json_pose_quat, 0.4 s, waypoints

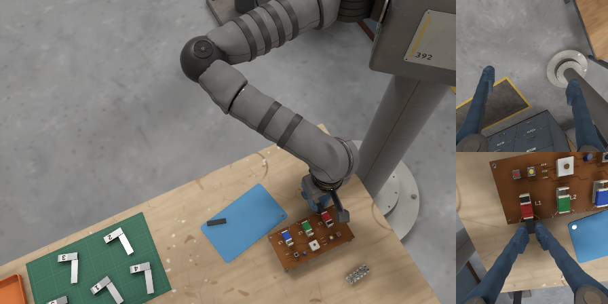R 423 -197 901, 0 0 -100, 67 -75 0, 11. L 351 531 1147, 0 0 -100, 0 -100 0, 124. Camera 816 -235 1925, -41 -19 -89, -30 95 -7
{"right": {"position": [0.423, -0.197, 0.901], "rotation": [0.001, 0.934, 0.356, 0.000], "gripper": 0.011}, "left": {"position": [0.351, 0.531, 1.147], "rotation": [0.000, -1.000, 0.000, 0.000], "gripper": 0.124}}

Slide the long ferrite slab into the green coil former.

{"right": {"position": [0.399, -0.222, 0.901], "gripper": 0.000}}
